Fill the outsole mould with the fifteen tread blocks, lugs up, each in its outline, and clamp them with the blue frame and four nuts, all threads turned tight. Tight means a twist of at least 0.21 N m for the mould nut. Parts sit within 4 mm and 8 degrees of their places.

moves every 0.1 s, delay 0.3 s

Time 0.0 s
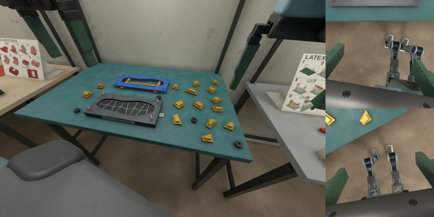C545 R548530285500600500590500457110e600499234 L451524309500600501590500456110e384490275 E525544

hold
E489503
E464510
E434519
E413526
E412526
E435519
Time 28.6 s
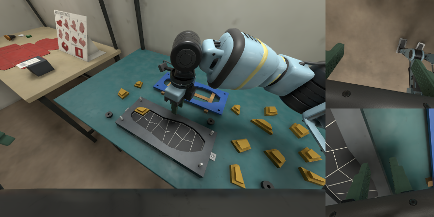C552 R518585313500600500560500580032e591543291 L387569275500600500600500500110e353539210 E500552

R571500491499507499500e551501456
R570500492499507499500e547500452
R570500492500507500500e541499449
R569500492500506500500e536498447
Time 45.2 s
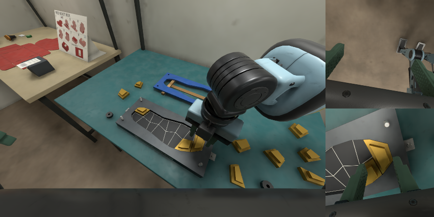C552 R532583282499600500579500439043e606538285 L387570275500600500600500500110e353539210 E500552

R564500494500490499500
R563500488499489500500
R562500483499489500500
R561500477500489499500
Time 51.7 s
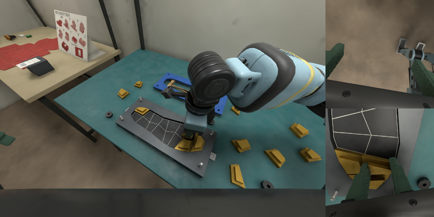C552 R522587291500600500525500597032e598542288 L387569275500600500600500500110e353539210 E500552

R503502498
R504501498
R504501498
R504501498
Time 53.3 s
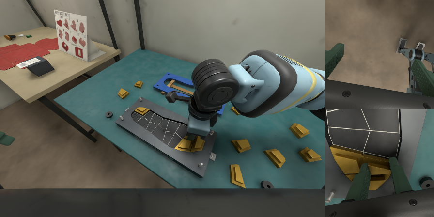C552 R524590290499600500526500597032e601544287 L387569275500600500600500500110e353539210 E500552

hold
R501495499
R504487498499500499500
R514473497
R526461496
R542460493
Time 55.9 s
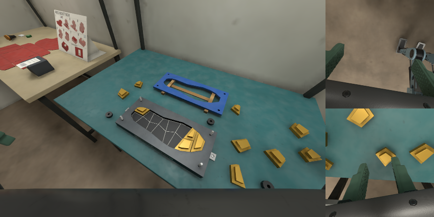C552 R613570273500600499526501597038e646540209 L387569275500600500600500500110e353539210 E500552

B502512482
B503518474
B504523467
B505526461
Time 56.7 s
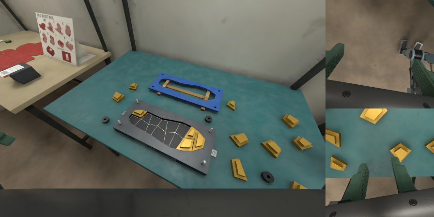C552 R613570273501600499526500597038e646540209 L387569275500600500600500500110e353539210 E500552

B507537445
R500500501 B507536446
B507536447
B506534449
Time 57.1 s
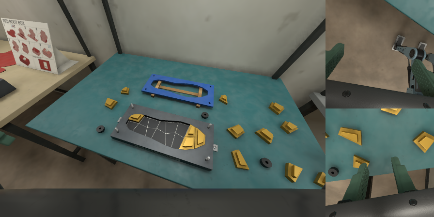C552 R613570273501600500526500597038e646540209 L387569275500600500600500500110e353539210 E500552

B506532453
B505529457
B505526462
B504521468
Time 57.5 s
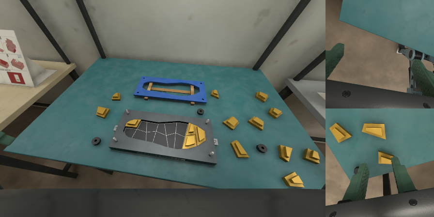C552 R613570273501600499526500597038e646540209 L387569275500600500600500500110e354539210 E500552

B503517475
B501512482
B501507490
hold
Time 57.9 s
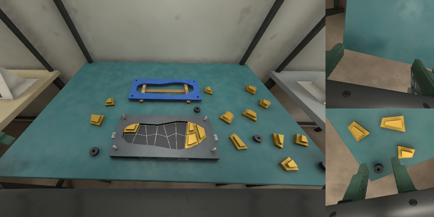C552 R613570273501600499526500597038e646540209 L387569275500600500600500500110e354539210 E500552

hold
hold
hold
hold
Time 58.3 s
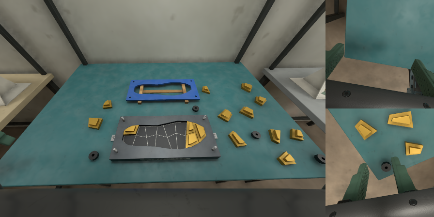C552 R613570273501600499526500597038e646540209 L387569275500600500600500500110e354539210 E500552

hold
hold
R499500503500501500497 L503500503500502500460
R496500508500503500497 L507500507500506500460
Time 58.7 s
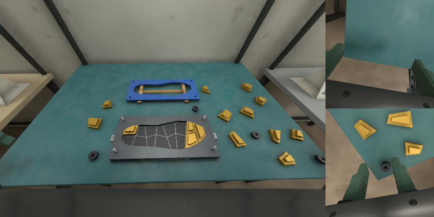C552 R613570273501600499526500597038e646540209 L387569275500600500600500500110e353539210 E500552

R490500520500507500500 L516500519500514500460
R485501533500511500500 L526500530500521500460
R481501543500515500500 L535501540500528500460
R478501547501517500500 L540501545500532500473
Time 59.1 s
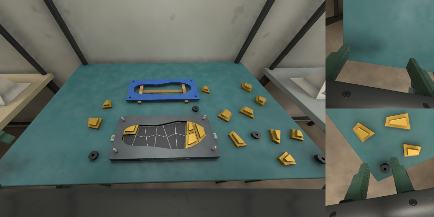C552 R612570276501600499529500596035e646540211 L389569277500600500600500493086e353539212 E500552

R477504548501518500500 L543501547500535499500
R477509548501517500500 L542501546500534499500e524501563
R478518547501516499500e483502544 L541506546500534500500e528501558
R479525543501516499500 L541512546501534500500e530499551
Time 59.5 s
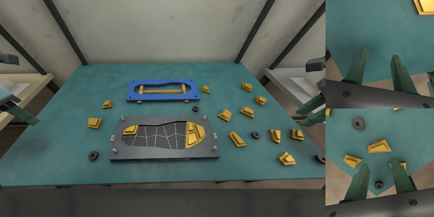C552 R603570294500600499550501587035e644540231 L405569294500600500588500452037e356540236 E500552

R484529533501512500500 L542521546500534499500e532500546
R490531521501508500500 L540527544500533499500e533504541
R496524510501504500500 L534530537501528499500
R499515503 L525529528501521500500
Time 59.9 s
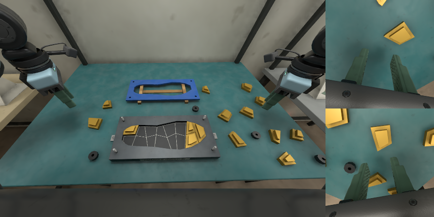C552 R594578313500600499569500573035e637541251 L423573314500600500553500415037e368541261 E500552

R500507500 L514523516501512500500
L505514507501505500500
L500507502
hold
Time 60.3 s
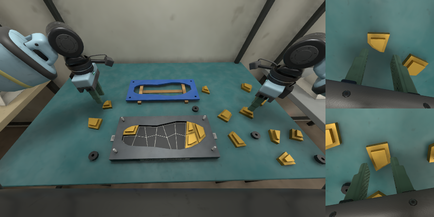C552 R592588318500600500573500569035e635544255 L436585328500600499518499402037e381544276 E500552

hold
hold
L500501500
L500503500
L500507500500500499500
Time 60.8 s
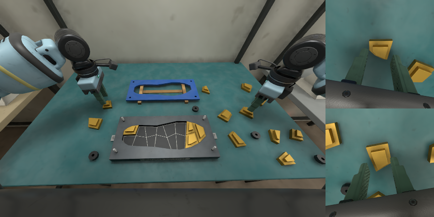C552 R592588318500600500572500569035e635545255 L437588329500600500516500401037e382546277 E500552

L500510500
L500512500
L500512500
L500509500
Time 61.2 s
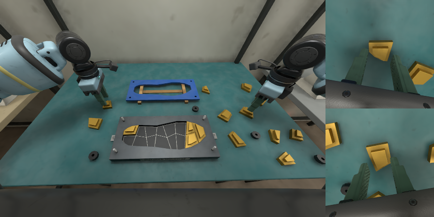C552 R592588318500600500572500569035e635545255 L437590329500600500516500401037e382547277 E500552

L500505499
hold
hold
L500500501500499500477
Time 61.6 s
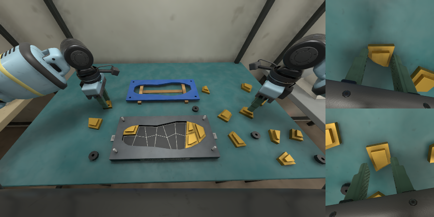C552 R592588318500600500572500569035e635545255 L437594329501600500516500401037e382549276 E500552

hold
hold
hold
hold
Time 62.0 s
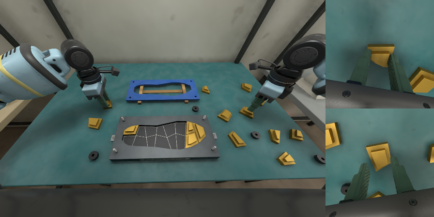C552 R592588318500600500572500569035e635545255 L437594329501600500517500401026e382549276 E500552

hold
L501494499
L502487497500498500500
L508474491500492500500
L515464482500486500500e502483503
L523467472500478501500e502484503
L528480464500472501500e503489503
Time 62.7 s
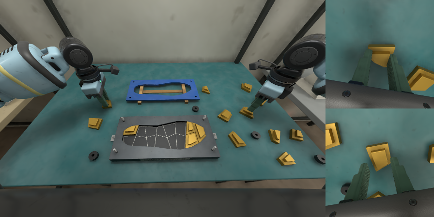C552 R592588318500600500572500569035e635545255 L437592329501600500518500402026e382548276 E500552

L531491461500469500500
L533496460500467500500
L533500459499467500500
L533500459500467500500
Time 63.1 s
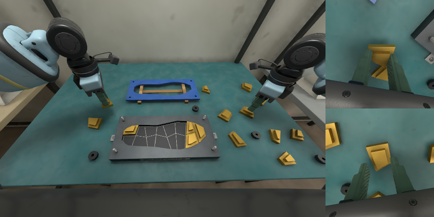C552 R592587317500600500572500569035e635544255 L446580318500600501546501411026e383542277 E500552

L533502459500467500500
L530505462499469500500e518496513
L525510469499475500500
L518513478500482500500
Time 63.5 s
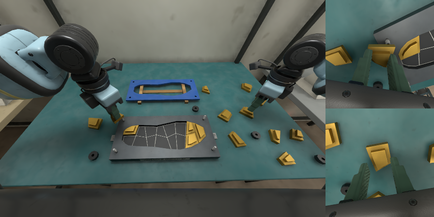C552 R592588318500600500572500569035e635545255 L460579300500600501582501443026e387542281 E500552

L510512487500489499500
L504508494
L501504499500499500500
hold
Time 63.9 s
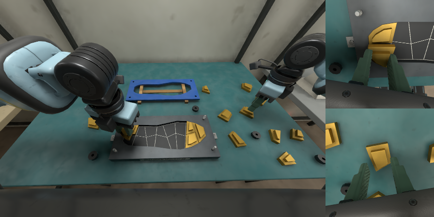C552 R592587317500600500572500569035e635544255 L470583287499600500597501477026e395541286 E500552

hold
hold
hold
L500500500
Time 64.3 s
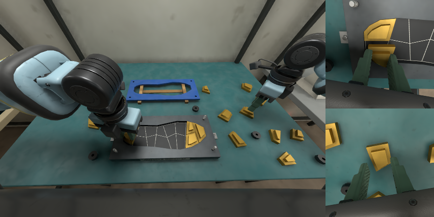C552 R592587317500600500572500569035e635544255 L472585285500600500598500481026e396542286 E500552

L500501500500499500500
L501503501
L501503501
L501503500
L500504500
L500505500
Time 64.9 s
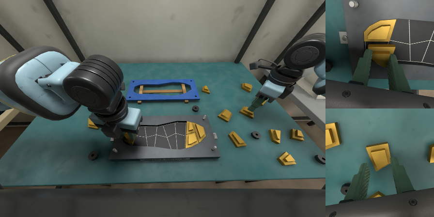C552 R592587317500600500572500569035e635544255 L472586286500600500598501482026e396543287 E500552

L500505500
L499504500
L497503500
L496502500
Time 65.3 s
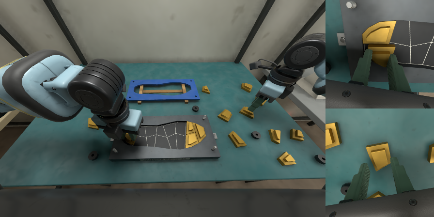C552 R592587317500600500572500569035e635544255 L472588286500600500598501482026e396544287 E500552

L496501500
L496501500
L496501500
L496501500
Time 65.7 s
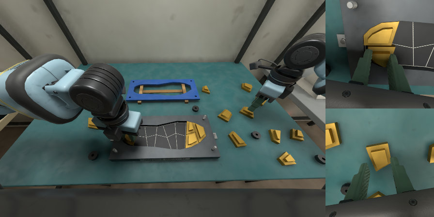C552 R592587317500600500572500569035e635544255 L471589286500600500598500482026e395545286 E500552

hold
hold
hold
R499501500 L499501500500499500510
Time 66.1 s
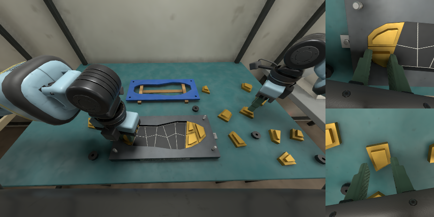C552 R592587317500600500572500569035e635544255 L469590286500600500598500482026e393545285 E500552

R499503501 L499501500500499500506
R498508502
R499512502
R499513501
R500512500
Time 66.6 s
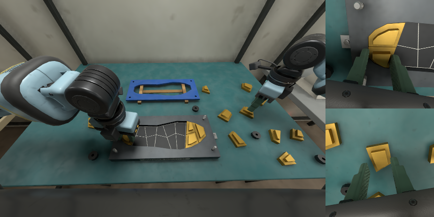C552 R592588318500600500572500569035e635545255 L469590286500600500598500482032e393546285 E500552

R500509499
R500505499
R500502500
hold
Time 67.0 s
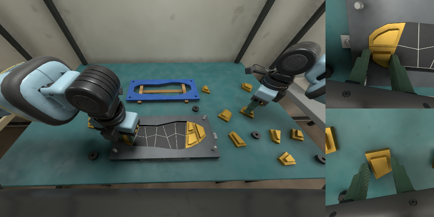C552 R591593318500600500572500569035e635546255 L469590286500600500598500482032e393546285 E500552

R500500500500500500478
hold
hold
hold
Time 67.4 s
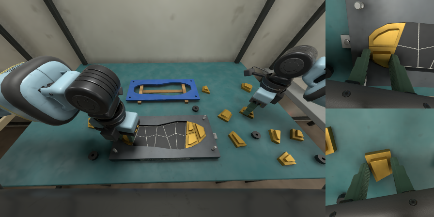C552 R591594318500600500572500569035e635547255 L469590286500600500598500482032e393546285 E500552

hold
hold
R499494500 L499494500
R496486499500499500500 L497486499
R484472496500497500500 L488473499
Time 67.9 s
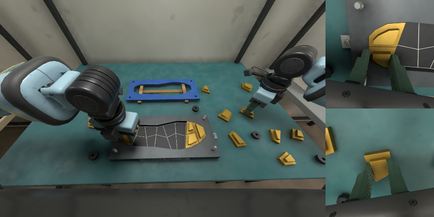C552 R591594318500600500572500569024e635547255 L469590286500600500598500482032e393546285 E500552

R471462491500495500500 L477462497
R455466487500493500500e487488520 L461459495
R444479483500491500500e481491526 L448465493
R437491481500489500500e476495530 L440478492499500501500
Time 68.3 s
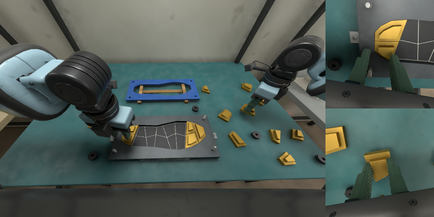C552 R587586317500600500570500571024e634545256 L466582285500600500598500482032e391542283 E500552

R436497481500489501500e473498531 L439491492
R436500481500489501500e468499533 L438499491
R436499480500489500500e461497535 L437500491
R436498480500489500500e458489533 L437500491
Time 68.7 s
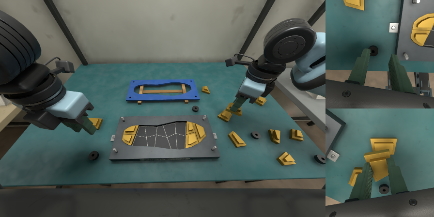C552 R563579310500600500560500580024e627542267 L444570283500600500598500482032e374537269 E500552

R435499480500489501500e453484531 L437500491500500500500
R436500481500490500500e449489529 L438500491
R437500481499490500500e444493526 L439500492
R437499481499489501500 L446500493
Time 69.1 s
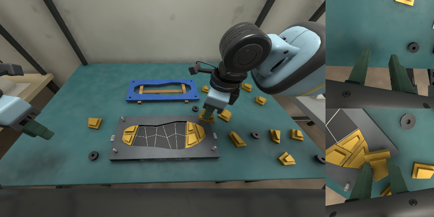C552 R535579301500600500546500589024e611540281 L416570279500600500598500482032e358539241 E500552

R436499481500489501500 L455500494
R436502481500489500500 L471500496
R440504482500490500500 L485500498
R450509484500492501500
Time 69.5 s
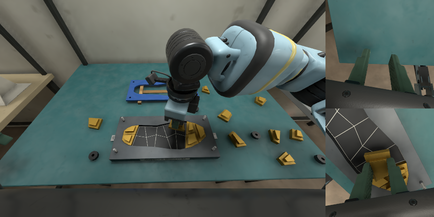C552 R507579293500600499531501595024e587536293 L392570276500600500598500482032e353539216 E500552

R463513488500494501500e465505500 L499500500
R479513494e480502499
R492509498500498500500e494504500
R498504500e498504500
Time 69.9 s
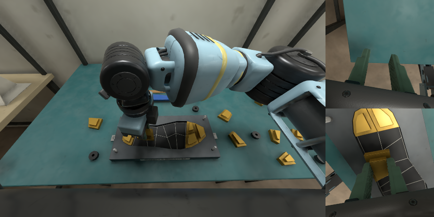C552 R484582286500600499518501598024e561537296 L386570275500600500598500482032e353539209 E500552

Re500500500
hold
hold
hold
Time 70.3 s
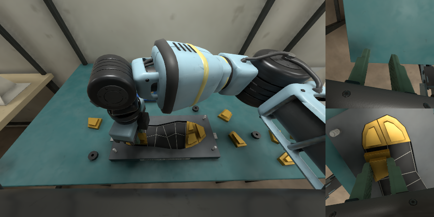C552 R480585284500600499515501599024e555538296 L386569275500600500598500482032e353539209 E500552

hold
R501501500
R501502500500501500500
R500503500
R500503500
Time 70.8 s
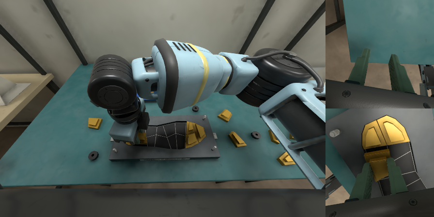C552 R480585285500600499515501599024e555538296 L386569275500600500598500482032e353539209 E500552

R500504500
R500504500
R500505500
R500505499
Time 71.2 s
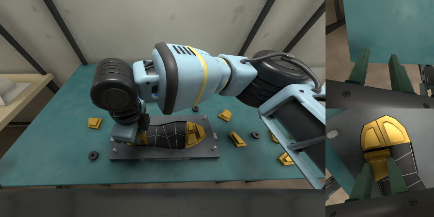C552 R480587285500600499516501599024e556538296 L386569275500600500598500482032e353539209 E500552

R499504498
R498502498
R498502498
R498502498
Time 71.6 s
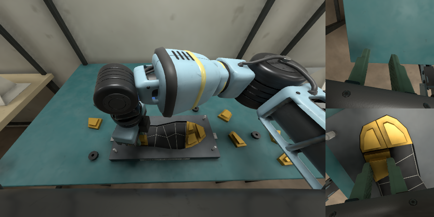C552 R480589284500600499516501599024e556540296 L386569275500600500598500482032e353539209 E500552

hold
hold
hold
R500500499500500501510
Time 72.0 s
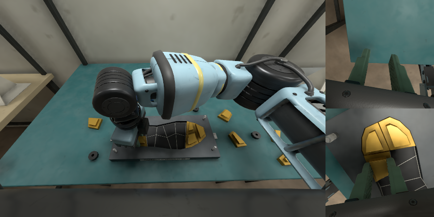C552 R479591284500600500516500599024e555541296 L386569275500600500598500482032e353539209 E500552

R500500499500500501505
hold
hold
R500500500
hold
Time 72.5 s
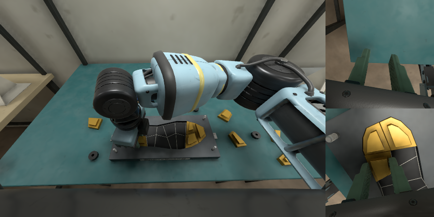C552 R479591284499600500516500599029e555541296 L386569275500600500598500482032e353539210 E500552

hold
R501495500
R503489500500499499500
R513488503500495500500
R526490505500489500508
R546494508500481500500
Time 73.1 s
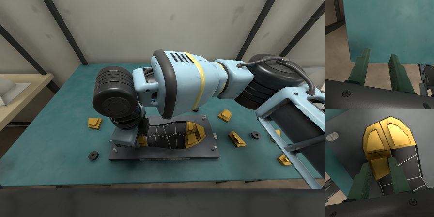C552 R479589284500600500516500599029e555540296 L386569275500600500598500482032e353539209 E500552

R560497508499474500500
R568500507499471499500e568504491
R571501505500470499500e572502483
R571500502500469500500 Le500500502
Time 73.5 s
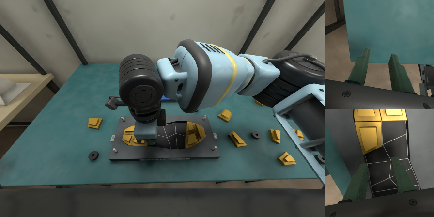C552 R494585286499600500495500600037e567539296 L386569275500600500598500482032e353539209 E500552

R572499499499469500500
R571501496499469499500
R570500494500469499500
R569500490500469499500
